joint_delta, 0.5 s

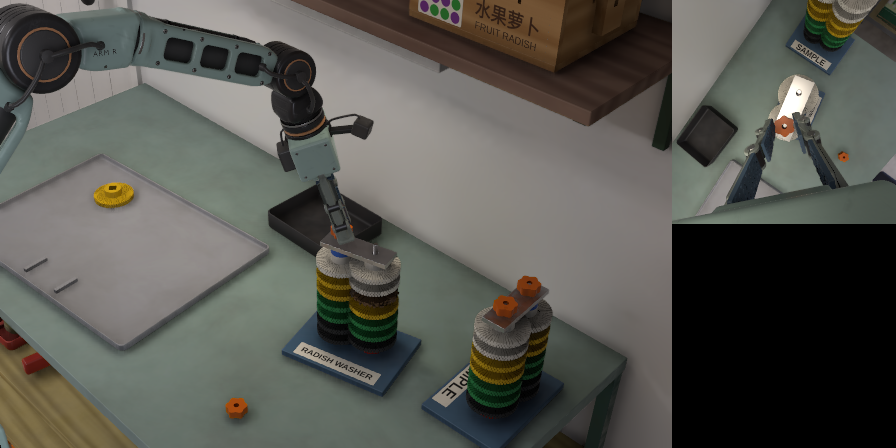R joints -5 40 -17 76 3 50 29, 676 -106 245, 23 -18 -96, -61 -79 0, 32. Torso joints 424. Base. Camera -165 -939 1116, 57 57 -59, 71 -70 0

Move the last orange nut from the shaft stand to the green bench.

R497485498497498517500469 B500500500
